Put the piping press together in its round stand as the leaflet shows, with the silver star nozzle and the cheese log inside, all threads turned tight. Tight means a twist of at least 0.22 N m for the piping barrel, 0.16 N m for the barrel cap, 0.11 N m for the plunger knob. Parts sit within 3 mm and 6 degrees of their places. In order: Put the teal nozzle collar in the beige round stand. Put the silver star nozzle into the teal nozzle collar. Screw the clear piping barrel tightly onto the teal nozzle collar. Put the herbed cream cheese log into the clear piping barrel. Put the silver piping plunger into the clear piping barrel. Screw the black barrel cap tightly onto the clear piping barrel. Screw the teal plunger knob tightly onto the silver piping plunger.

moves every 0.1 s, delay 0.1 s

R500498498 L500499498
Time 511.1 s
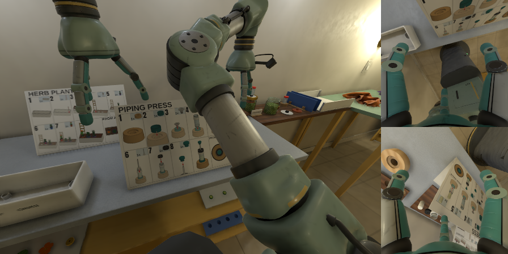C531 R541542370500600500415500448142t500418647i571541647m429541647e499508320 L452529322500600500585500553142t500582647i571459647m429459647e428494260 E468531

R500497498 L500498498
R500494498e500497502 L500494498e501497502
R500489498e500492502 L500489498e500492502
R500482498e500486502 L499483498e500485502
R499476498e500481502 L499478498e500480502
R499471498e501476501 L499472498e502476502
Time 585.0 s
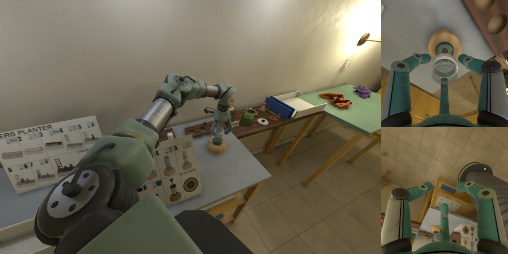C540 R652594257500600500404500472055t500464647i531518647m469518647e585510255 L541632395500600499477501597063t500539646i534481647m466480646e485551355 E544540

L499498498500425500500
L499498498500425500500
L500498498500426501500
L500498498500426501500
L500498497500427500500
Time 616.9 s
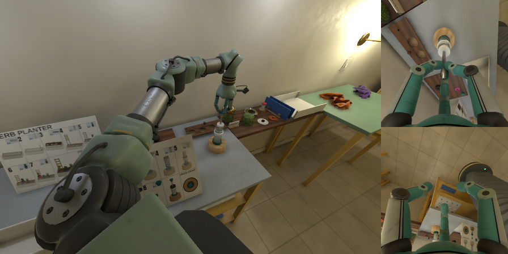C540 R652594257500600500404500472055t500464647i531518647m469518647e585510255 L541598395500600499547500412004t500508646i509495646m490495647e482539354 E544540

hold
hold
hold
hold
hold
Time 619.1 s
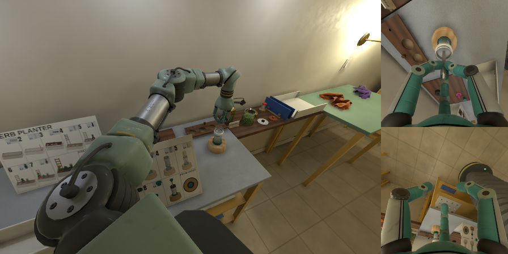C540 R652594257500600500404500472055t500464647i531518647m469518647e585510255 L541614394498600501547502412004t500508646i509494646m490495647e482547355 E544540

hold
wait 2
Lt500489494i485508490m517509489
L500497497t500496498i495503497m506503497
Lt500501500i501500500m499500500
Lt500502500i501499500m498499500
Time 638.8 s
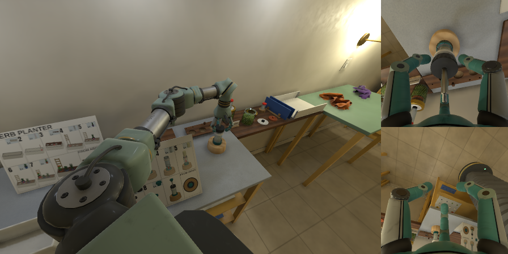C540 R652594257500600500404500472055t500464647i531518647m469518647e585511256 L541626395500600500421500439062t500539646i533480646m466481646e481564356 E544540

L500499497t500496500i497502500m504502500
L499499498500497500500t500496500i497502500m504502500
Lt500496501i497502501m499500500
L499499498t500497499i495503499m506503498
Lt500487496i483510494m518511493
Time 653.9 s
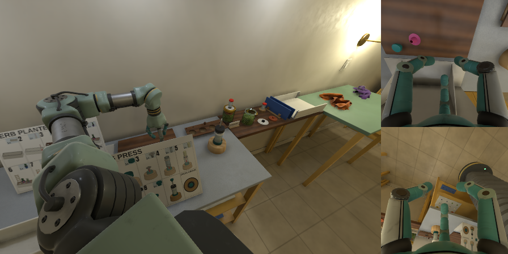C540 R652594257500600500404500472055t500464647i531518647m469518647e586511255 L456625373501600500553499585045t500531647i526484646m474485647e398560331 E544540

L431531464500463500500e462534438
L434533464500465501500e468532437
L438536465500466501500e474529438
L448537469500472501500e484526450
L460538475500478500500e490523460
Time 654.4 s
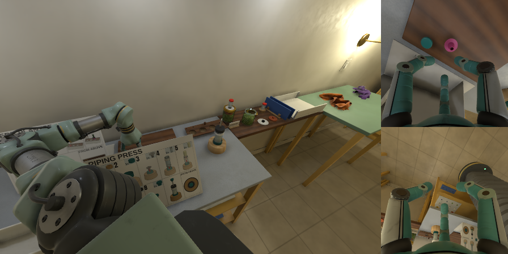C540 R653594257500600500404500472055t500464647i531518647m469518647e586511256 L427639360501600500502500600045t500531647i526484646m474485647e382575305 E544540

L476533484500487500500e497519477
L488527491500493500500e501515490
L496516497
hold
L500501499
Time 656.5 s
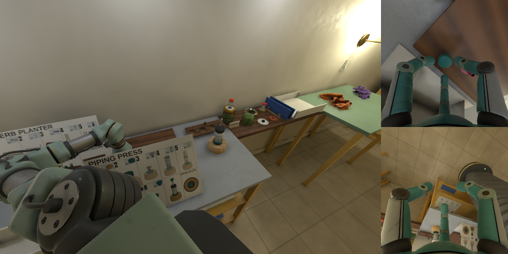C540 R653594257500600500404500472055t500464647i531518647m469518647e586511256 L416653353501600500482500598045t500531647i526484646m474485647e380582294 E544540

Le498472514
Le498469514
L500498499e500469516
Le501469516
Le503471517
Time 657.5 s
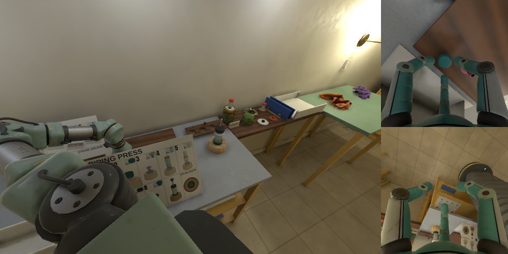C540 R653594257500600500404500472055t500464647i531518647m469518647e586511256 L416653354500600500482500598045t500531647i526484646m474485647e379559304 E544540

hold
hold
L500506499500500501500
L501512499t500496500i497502500m504502500
L501516499t500489500i491506500m509505500
L500515499t500493498i492505498m509505497
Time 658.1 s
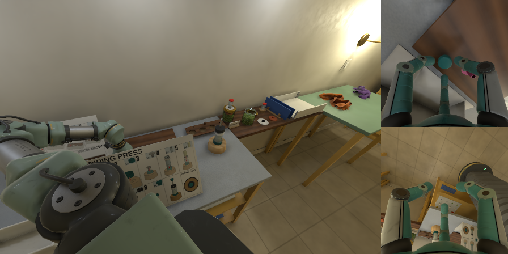C540 R653594257500600500404500472055t500464647i531518647m469518647e586511256 L417655354500600500482500598044t500530647i526485646m474485647e380559305 E544540

L500510499t500498500i499501500m502502500
Lt500498499i498501499m502501499
Lt500489497i487507495m513507495
Lt500480491i476513487m524514486
Lt500482492i479512488m522513487
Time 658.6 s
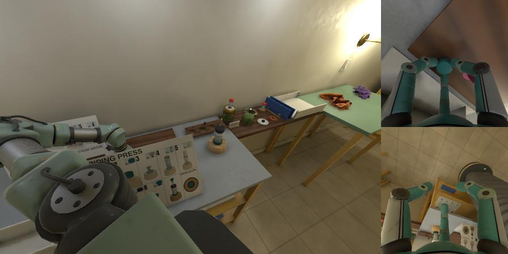C540 R653594257500600500404500472055t500464647i531518647m469518647e586511256 L417659354500600500482500598028t500522646i520489646m481489646e381560307 E544540

Lm521512488
Lt500484493i480512489
Lm520511489
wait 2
L503487500500499500500
L508474503500496500500
L521460511500490500500t500484492m521512488
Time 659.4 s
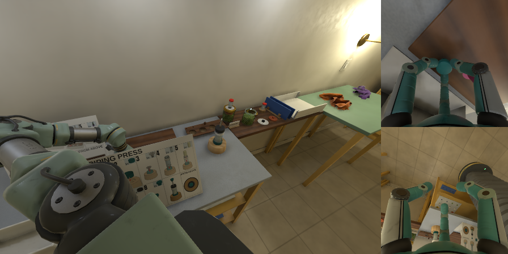C540 R653594257500600500404500472055t500464647i531518647m469518647e586511256 L417658354500600500481500598026t500521646i519489645m482490646e381560307 E544540

L534452519500483500500
L548450526500477500500t500482491i478513487m522513487
L556451529500474500500t500481491i477514486m524513486
L561455530500471500500
L563457530500470500500
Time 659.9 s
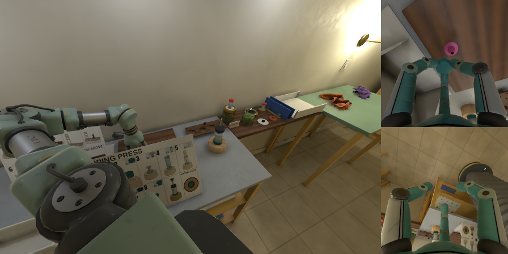C540 R653594257500600500404500472055t500464647i531518647m469518647e586511256 L434639363500600500455500589026t500521646i519489645m482490645e385558314 E544540

L565459529500469500500m523513486
L566460528500469500500
L568461527501469500500
L569463526501468500500e555492547
Re502500500 L570464525501468500500e559488544
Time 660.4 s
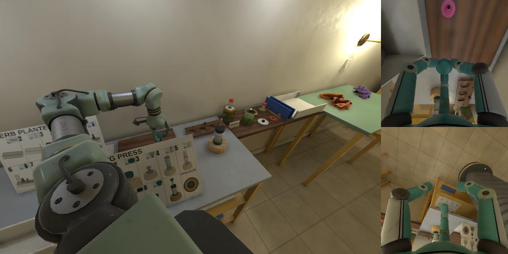C540 R652594257500600500404500472055t500464647i531518647m469518647e586511256 L461622376499600500420500560026t500521646i519489645m482490645e401557334 E544540

L571464523500468499500e563486541
L571465521500468499500e565483536
L571465520500468500500e569483532
L572465519501467500500
L573466517501467500500
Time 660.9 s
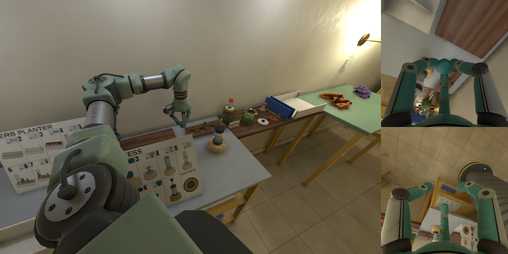C540 R652594257500600500404500472055t500464647i531518647m469518647e586510255 L491608386500600500401500517026t500521646i519489645m482490645e426551350 E544540

L574468515501467500500
L575470513501467500500
L575472512501468499500
L574476510501468499500
L567485507500471499500
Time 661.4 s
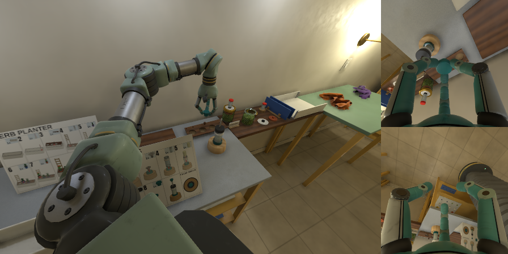C540 R652594257500600500404500472055t500464647i531518647m469518647e585510255 L522596393500600500405500469026t500521646i519489645m482490645e458544357 E544540

L556495505500476500500
L536506502501484500500
L518512500
L505511499
hold
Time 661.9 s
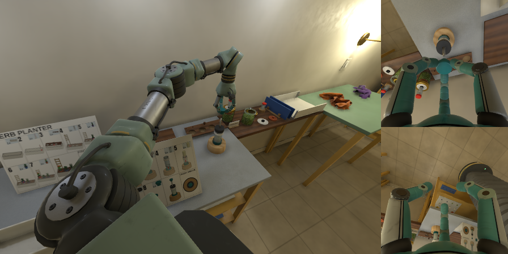C540 R652594257500600500404500472055t500464647i531518647m469518647e584510255 L540596395499600500417499444026t500521646i519489645m482490645e481544355 E544540

hold
L499500498t500482491i477513487m522513487
hold
hold
hold
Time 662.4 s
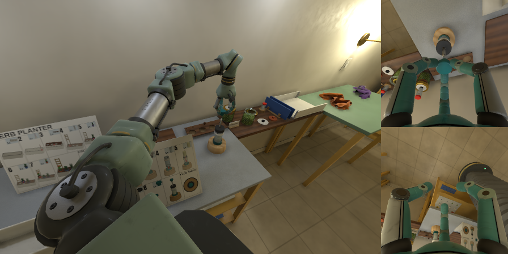C540 R652594257500600500404500472055t500464647i531518647m469518647e585510255 L541598395500600501417500445026t500521646i519489645m482490645e482545355 E544540

hold
hold
hold
hold
L499498497
hold
hold
L499498497
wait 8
L500499498499494500500
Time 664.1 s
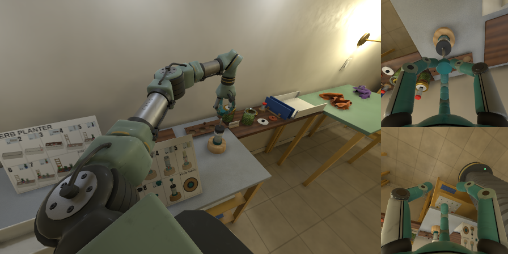C540 R652594257500600500404500472055t500464647i531518647m469518647e585510255 L540598395500600501417500445026t500521646i519489645m482490645e481545355 E544540

L500500498499487500500
L500502498499480500500
L501504498499477500500
L500507497500480500500
L500509497500485500500
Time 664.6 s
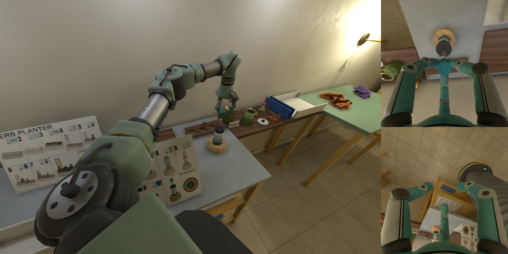C540 R652594257500600500404500472055t500464647i531518647m469518647e585510255 L541599395500600499431499428026t500521646i519489645m482490645e482546355 E544540

L500511498
L500512498
L499513498
L499511498
L499507498
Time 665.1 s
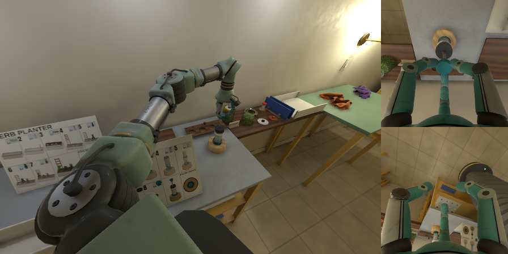C540 R652594257500600500404500472055t500464647i531518647m469518647e585510255 L541605395500600499439499421026t500521646i519489645m482490645e482550356 E544540

hold
hold
L500503498500506500500
L500505498500515500500
L500505498500527500500
L499506499500539500500i476514486m523512487
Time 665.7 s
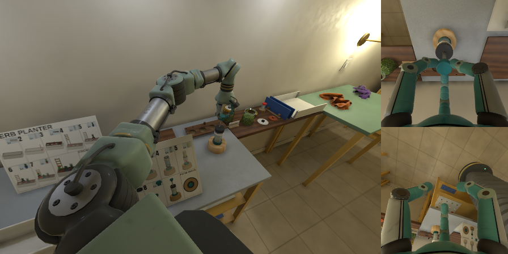C540 R652594257500600500404500472055t500464647i531518647m469518647e585510256 L541606395500600499434500425026t500521646i519489645m482490645e482551356 E544540

L499506499500552500500
L499506499500561500500t500481491m524513486
L500505499500567500500
L500505499500569501500
L500506499500570501500
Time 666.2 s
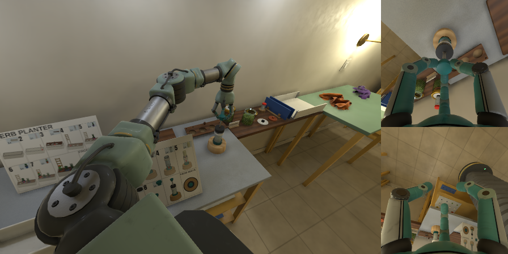C540 R652594257500600500404500472055t500464647i531518647m469518647e585510256 L541606396500600500401500488026t500520645i519489645m482490645e482549356 E544540

L500506498500571500500
L500505498500571500500
L499505498500571500500
L499506498500570500500
L500506498500570500500
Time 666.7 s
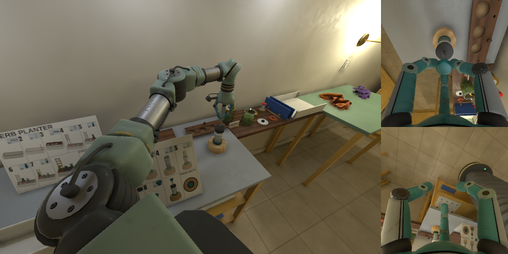C540 R652594257500600500404500472055t500464647i531518647m469518647e585510256 L542606396500600500437500578026t500520645i519489645m482490645e483546356 E544540

L500505497500570500500
L500505497500571500500
L499506497500571500500
L499506498500571500500
L498505497500570500500
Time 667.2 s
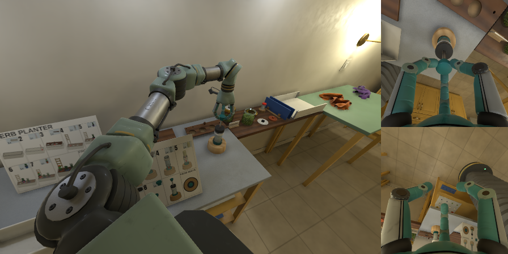C540 R652594257500600500404500472055t500464647i531518647m469518647e585510256 L542606395500600500532500595026t500520645i519489645m482490645e483544356 E544540

L498505497500570500500
L498505497500570500500
L499505498500571500500
L498506498500571500500
L498505498500571500500
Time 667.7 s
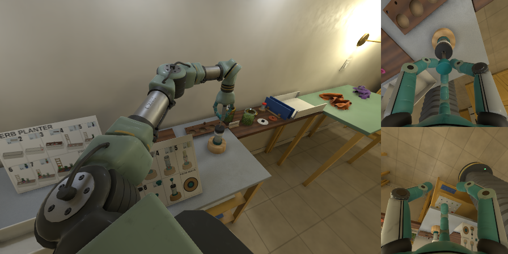C540 R652594257500600500404500472055t500464647i531518647m469518647e585510256 L542606395501600500597499523026t500520645i519489645m482490645e482543355 E544540

L498505498500570500500
L498505498500570500500
L498505498500570500500m524512486
L498505499500571500500
L498506499500571500500
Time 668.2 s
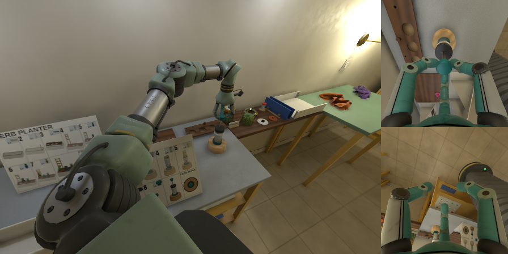C540 R652594257500600500404500472055t500464647i531518647m469518647e585510256 L541606395501600500571499430026t500520645i519489645m482490645e482541355 E544540

L499505499500569500500
L499505499500562500500
L499505499500551501500t500486493i482512490m519509490
L498502499500533501500t500495498i493504497m507503497
L498499498t500501500i500499500m499500500
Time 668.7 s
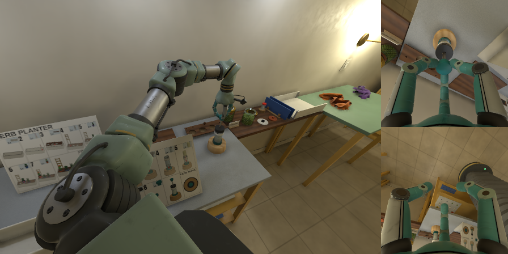C540 R652594257500600500404500472055t500464647i531518647m469518647e585510256 L541606395501600500486500401026t500520645i519489645m482489645e483540355 E544540

L499497498t500502500i501499500m498499500
L500495498t500503500i503499500m498499500
L500495498500494500500t500504500i503498500m497498500
L500495498500485500500t500505500i505498500m495497500
L499496498500473500500t500505501i503499501m496497501
